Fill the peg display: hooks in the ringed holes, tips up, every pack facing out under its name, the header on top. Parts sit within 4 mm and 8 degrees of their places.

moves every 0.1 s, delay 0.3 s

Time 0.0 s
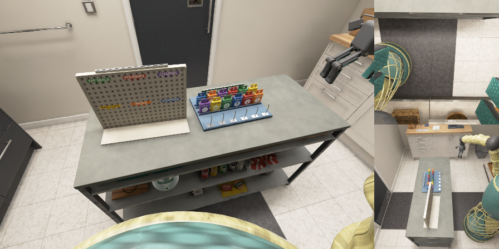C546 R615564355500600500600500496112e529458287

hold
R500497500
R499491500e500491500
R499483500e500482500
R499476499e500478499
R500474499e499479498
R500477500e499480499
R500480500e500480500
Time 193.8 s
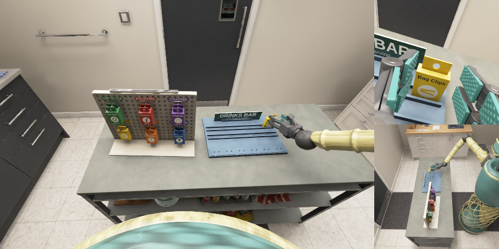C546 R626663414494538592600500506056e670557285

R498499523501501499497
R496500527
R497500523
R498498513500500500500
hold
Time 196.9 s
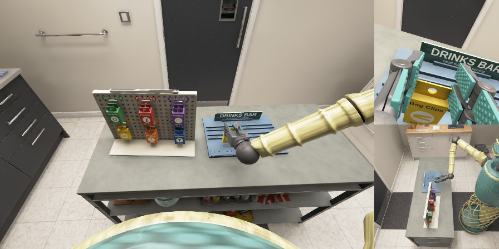C546 R549654388498539592600500502043e636547327

R447501483500500500500e451513532
R446500485e451516529
R445501486e449516527
R446501488499501500500e449515524
R445501491e448517521
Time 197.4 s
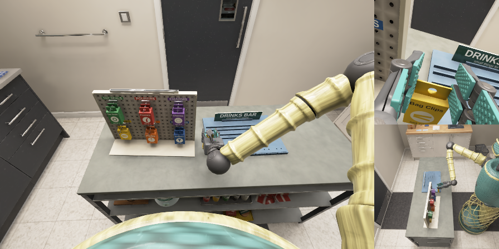C546 R520654379500540592600500501043e611554345

R444501493e448517518
R445502496e450515515
R445501497500500500500e450515512
R445501498e448514509
R444501498500501500500e448515507
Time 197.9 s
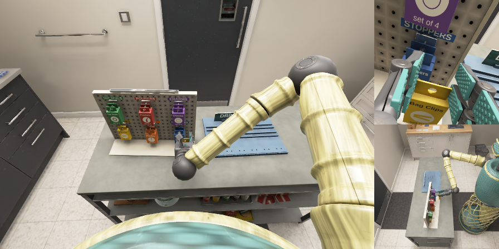C546 R490655374501541591600500499043e583563356

R444500498e451513505
R444499499499500501500e453512502
R444499499e453510500
R444499500500500500500e452509499
R445497500500500500500
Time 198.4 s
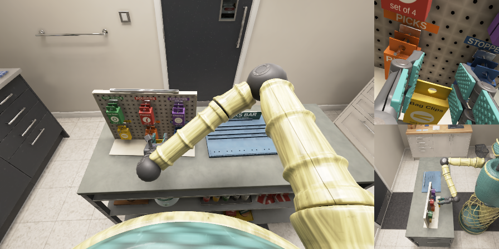C546 R460656374502542591600500498043e555571360

R444498500e454510494
R445497501e455510492
R445497503500500500500e457509491
R449497505e460509490
R464497513e474502493
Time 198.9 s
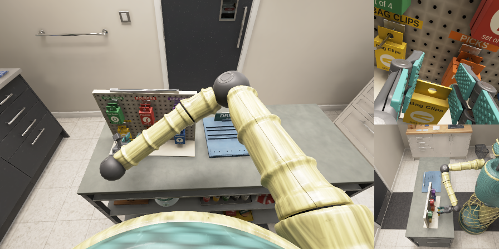C546 R429656374503542590600500496043e529577358

R481497519e489497497
R495499514e500500500
R501499506e503499501
hold
hold
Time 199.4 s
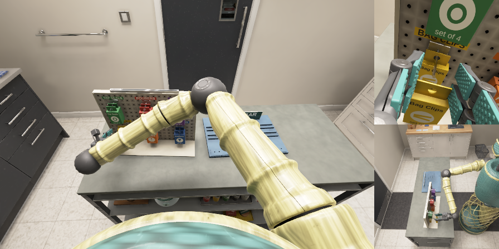C546 R412654380504543590600500496043e516578355

R500499500
hold
R500500503
R499501509499500500500
R499502513
R501503513
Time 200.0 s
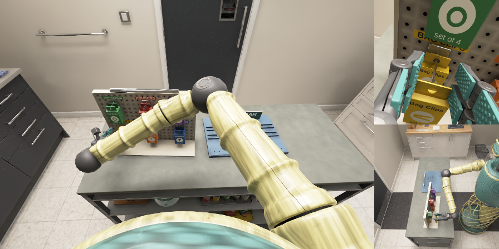C546 R412653381503543590600500497043e517577355

R501503512
R500504512501500501500
R500503511502500501500
R500502509503500500500
R500500508504500500500
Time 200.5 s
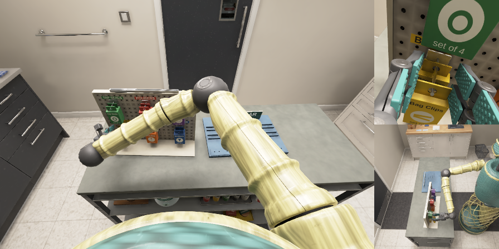C546 R412654388503543590600500496043e517577355

R500500506504500500500
R500501504503500500500
R500502502502500500500
R500501501501500500513
hold
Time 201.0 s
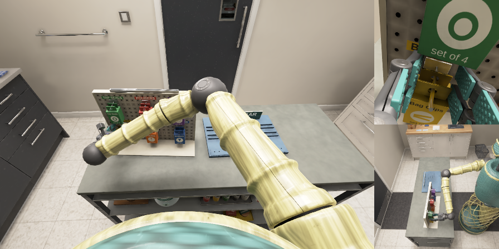C546 R413656392503538593600500496043e516578355

hold
hold
hold
hold
R500494486498500500500e503500501
R501487471496500500500e503497501
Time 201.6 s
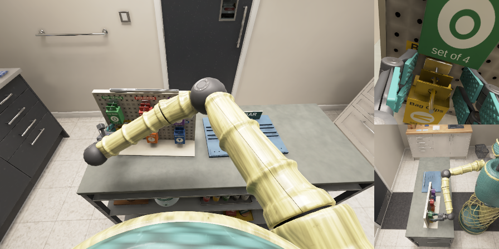C546 R413656393503536593600501496056e516578354

R506483462495501501500e506493502
R515484463494503502496e513493504
R531492473492506505500e530502508
R545498486490509509495e545509510
R554503492489510510500e556513510
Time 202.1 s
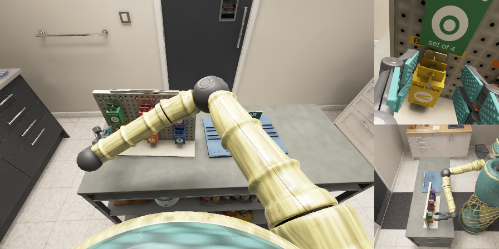C546 R415650378504543590600502495054e520576356

R556503493489511510497e560513508
R556503493489511510500e560516504
R556502495489511510500e564515501
R556503496489511510497e565513498
R557503497489511511494e568513494
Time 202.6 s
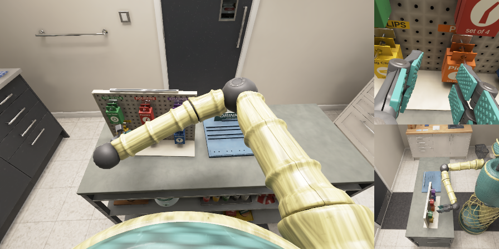C546 R443650372509561579595517476046e549583360

R556502499489511511500e569515489
R556503500488511510500e570513485
R556503502488511510500e569510481
R555503504489511510500e567509477
R554502508490510510500e566506473
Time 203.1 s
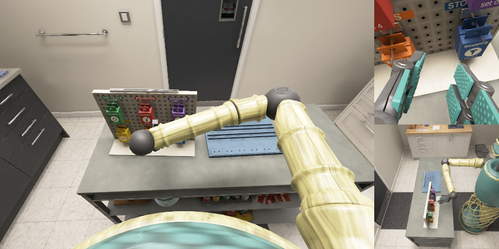C546 R473652371508578562584528453040e586590355

R554502511490510510500e564506469
R553502515489510510500e560504467
R550502519489510510500e553502467
R546503525489510510500e545501469
R544504531489511510500e539502471
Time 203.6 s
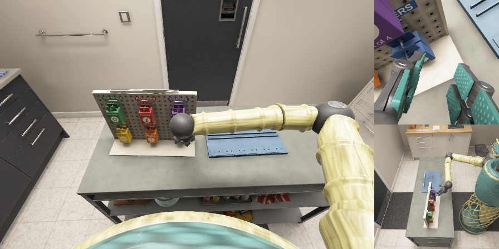C546 R502653375502590544567532433040e621593339

R540504535489511510500e530502476
R537505538489510511500e521503481
R534506540489510511500e516504485
R532506542489511511500e508506491
R530505544489511510500e503505496
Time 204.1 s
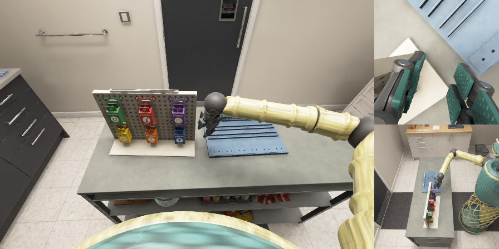C546 R526655392490596525545527415040e640594325

R528506545490510510500e497507501
R526507547490510510500e492509505
R524507548490510510500e487509509
R522507548490510510500e482509513
R521507546490510509500e478510515
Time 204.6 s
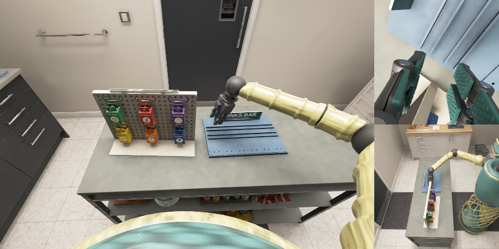C546 R543659416473596508523514404040e640598324

R516506538493508507500
R510504527495506505500
R504502514
R500500504500501500500
hold
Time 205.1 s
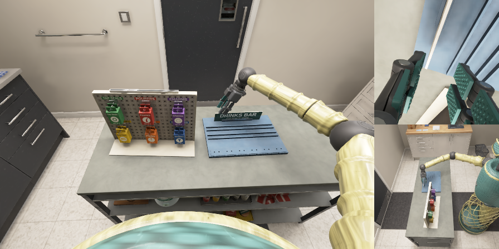C546 R553662437459591498507501400040e631602330

hold
R499515499501500500487
R499530500501500500478
R499534499
R499527499
